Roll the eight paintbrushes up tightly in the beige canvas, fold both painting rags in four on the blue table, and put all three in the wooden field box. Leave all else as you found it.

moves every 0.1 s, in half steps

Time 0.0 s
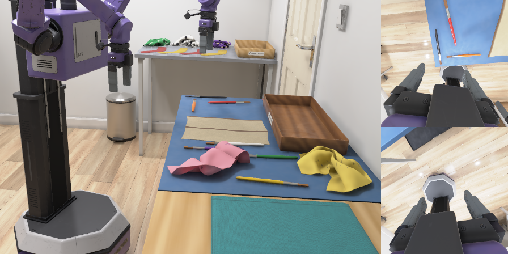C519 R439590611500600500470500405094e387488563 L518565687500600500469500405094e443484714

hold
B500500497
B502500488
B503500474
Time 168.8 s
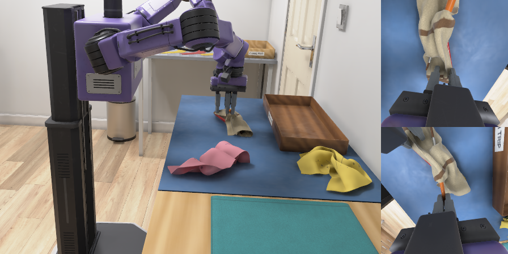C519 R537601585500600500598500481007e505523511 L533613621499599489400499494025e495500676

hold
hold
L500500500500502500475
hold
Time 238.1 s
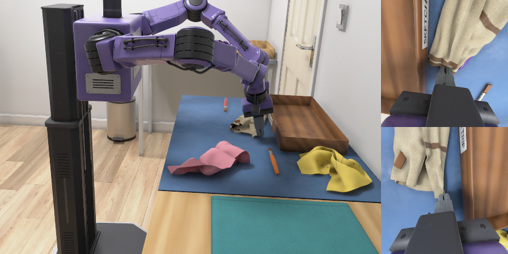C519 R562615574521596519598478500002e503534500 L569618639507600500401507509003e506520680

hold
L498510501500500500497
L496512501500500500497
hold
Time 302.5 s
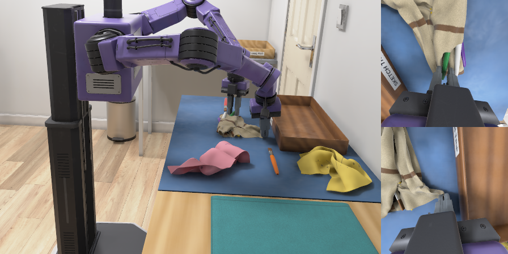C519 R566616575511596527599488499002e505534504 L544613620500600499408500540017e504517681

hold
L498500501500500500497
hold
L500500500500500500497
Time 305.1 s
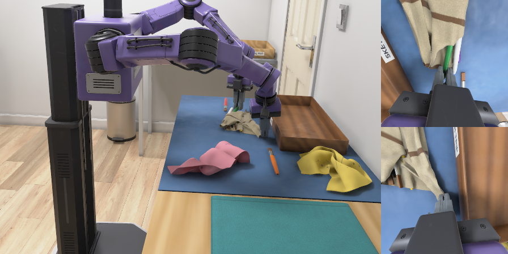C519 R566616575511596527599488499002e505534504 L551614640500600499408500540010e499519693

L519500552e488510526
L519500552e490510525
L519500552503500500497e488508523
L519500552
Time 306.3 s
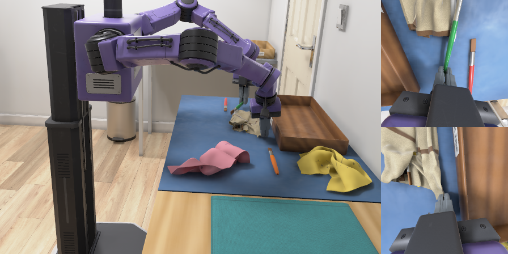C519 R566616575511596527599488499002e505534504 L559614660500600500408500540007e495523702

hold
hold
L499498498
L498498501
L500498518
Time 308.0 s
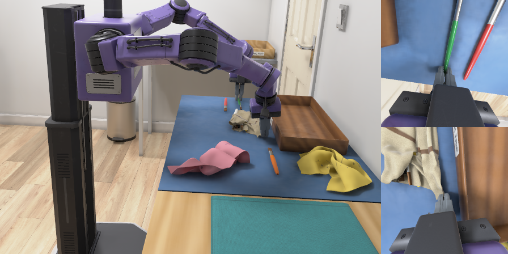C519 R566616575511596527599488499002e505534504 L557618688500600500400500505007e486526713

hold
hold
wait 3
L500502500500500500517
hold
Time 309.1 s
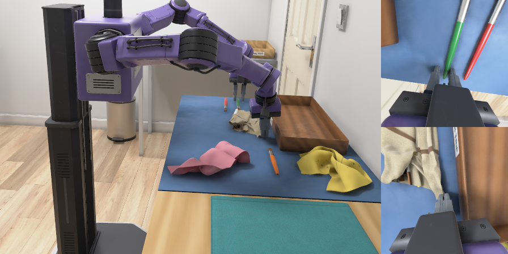C519 R566616575511596527599488499002e505534504 L557618688500600500400500505024e486526713

L495460473497506500500
L491446447494508500500e490480501
L486440420494510500500e496476493
L484444403494510500500e504470483
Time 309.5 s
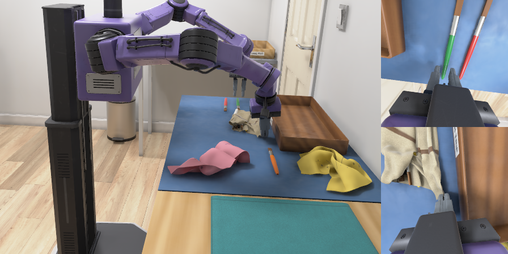C519 R566616575511596527599488499002e505534504 L556611681500600497400501508024e485523713

L483454393494510500500e513472475
L482460388494508500500e519470467
L480468385496508501500e524474463
L481472384496508501500
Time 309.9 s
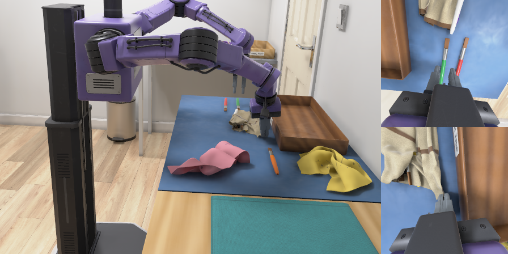C519 R566616575511596527599488499002e505534504 L553603663500600495401501514024e487518708

L481478384494508500500
L483484383493510501500
L486492396493510501500
L489498417493508501500
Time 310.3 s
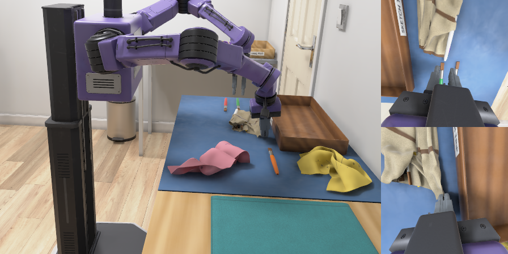C519 R566616575511596527599488499002e505534504 L551600643500600492402501519024e493514700

L494502447494506500500
L496502474
hold
L499500498
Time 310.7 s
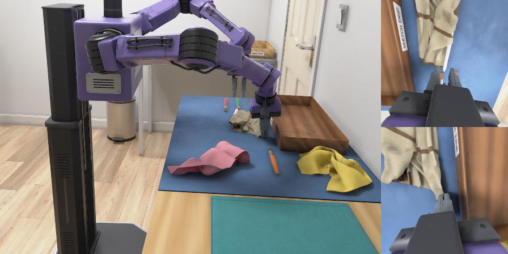C519 R566616575511596527599488499002e505534504 L550601636500599490402502522024e495514697

hold
hold
hold
L500512503504500499500e505506496
L500524506510500499497e509506489
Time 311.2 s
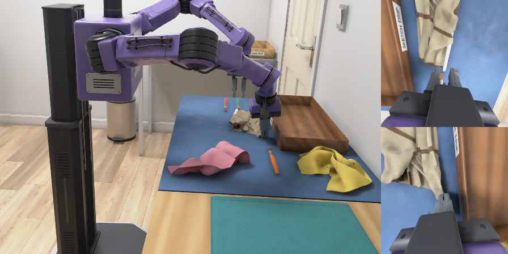C519 R566616575511596527599488499002e505534504 L550601637500600490402502522024e495514697

L498540510513498499500e515508481
L499548511516498500500e517508480
L498556513513498499500
L498556513
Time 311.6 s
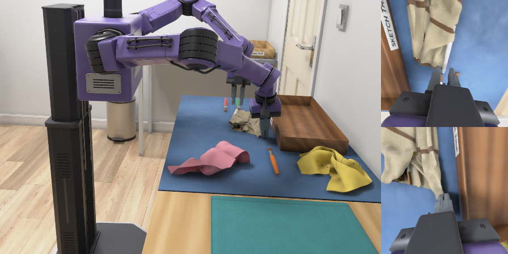C519 R566616575511596527599488499002e505534504 L549610638500600498402500521021e498516693

L499552511504500499500
L500542506
L500526503
hold
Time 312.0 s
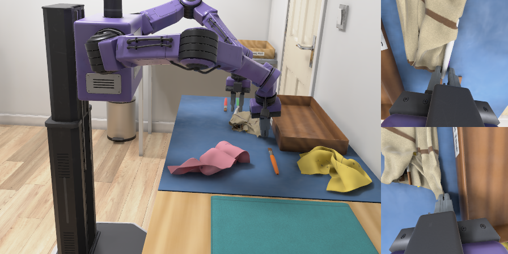C519 R566616575511596527599488499002e505534504 L549616639500600500402500521021e500518692

L498504501
hold
hold
hold
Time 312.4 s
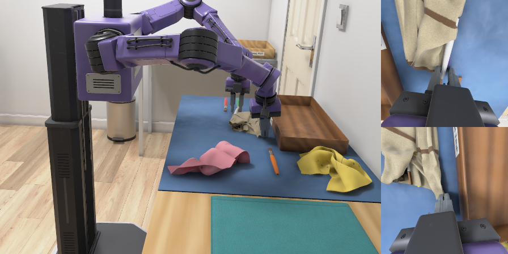C519 R566616575511596527599488499002e505534504 L549617640500600500402500521021e500519692

hold
hold
L503502500500500500495
L504504499
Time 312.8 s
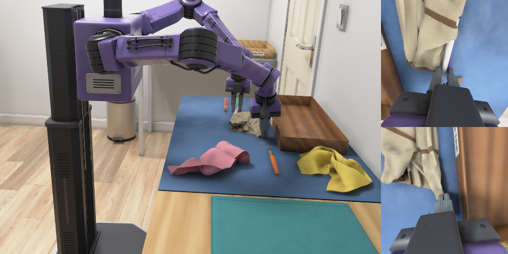C519 R566616575511596527599488499002e505534504 L550617640500600500402500521016e500519692

L504504499500500500495
hold
L500500500500500500497
hold
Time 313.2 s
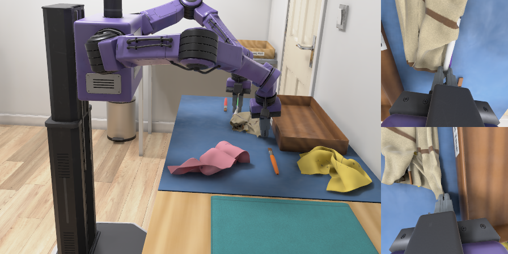C519 R566616575511596527599488499002e505534504 L550617639500600500402500521011e500519692

L500500500500500500497
L500500500
hold
hold
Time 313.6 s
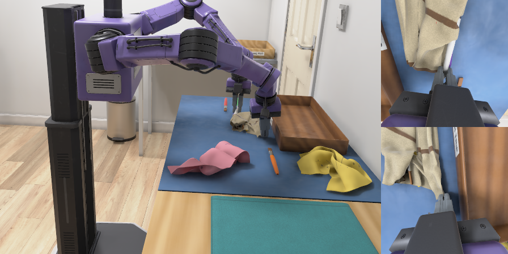C519 R566616575511596527599488499002e505534504 L550617639500600500402500521011e500519692

hold
hold
hold
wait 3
L501498504
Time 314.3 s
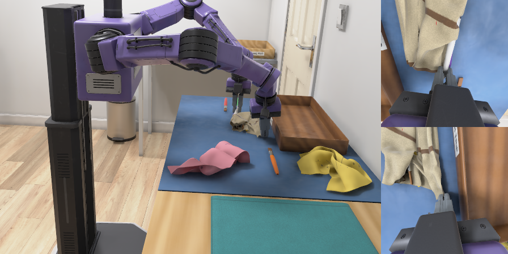C519 R566616575511596527599488499002e505534504 L550617639500600500402500521011e500519692

L502496511
L504492523
L508490533
L511490540
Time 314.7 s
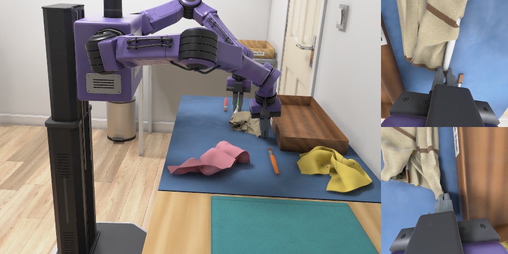C519 R566616575511596527599488499002e505534504 L551616642500600500402500521011e499519694

L514492546
L515494551
L516494552e485510529
L516494555e485512529
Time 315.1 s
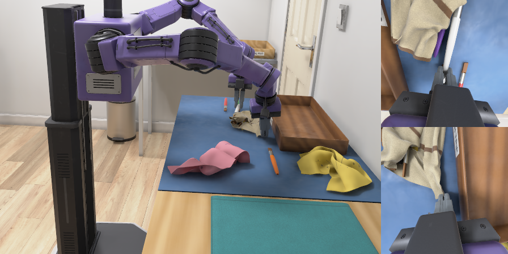C519 R566616575511596527599488499002e505534504 L553615651500600499402500521011e496519698

L515496553e487512527
L516498552e488510523
L516498552e489510520
L516498552e490510519
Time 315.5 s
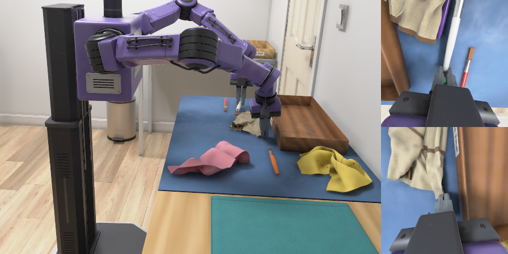C519 R566616575511596527599488499002e505534504 L555614658500600499402500521011e494521702

L516498552e489508518
L516498552e490508516
L515500551e490510516
L515500548e492510515
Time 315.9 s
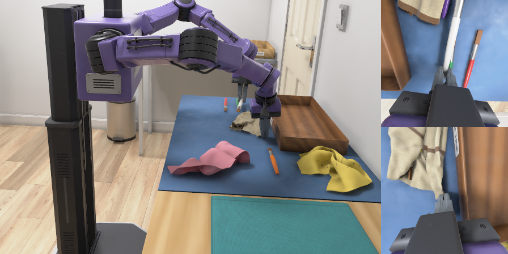C519 R566616575511596527599488499002e505534504 L558614669500600499402500521011e492523706

L513500542e493512514
L510498533
L507498523
hold
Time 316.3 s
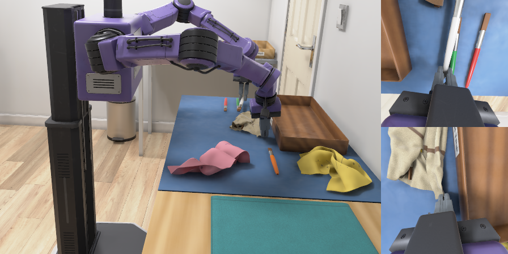C519 R566616575511596527599488499002e505534504 L560614675500600499402500521011e491524708

hold
hold
L500500500
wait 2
L507498520500498500500
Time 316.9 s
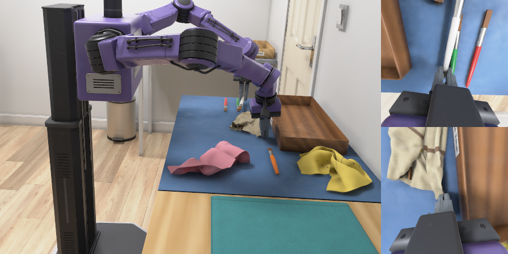C519 R566616575511596527599488499002e505534504 L560614675500600500402500521011e491524708

L514496541500494500500
L528502560500486500500
L535510565500478500500
L534522555500476500500
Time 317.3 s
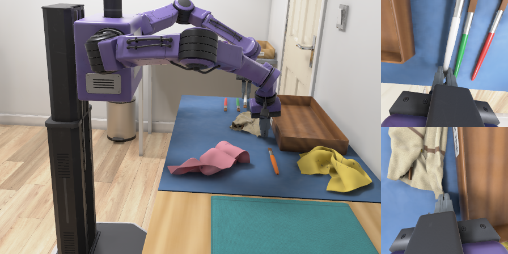C519 R566616575511596527599488499002e505534504 L565615685500600499401500512011e491526708

L527530540502478499500
L517524522
hold
L501504504500498500500
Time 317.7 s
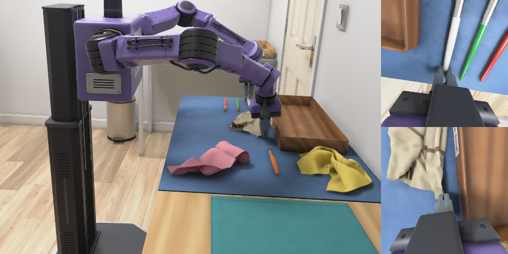C519 R566616575511596527599488499002e505534504 L568619689500600500400500505011e493529707

hold
hold
hold
L500500500500500500514
hold
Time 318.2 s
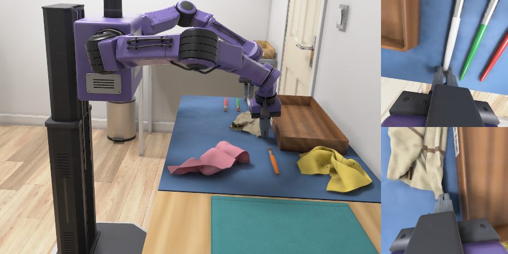C519 R566616575511596527599488499002e505534504 L568619689500600500400500504024e493529707

hold
hold
L500492497500502500500
L499480493
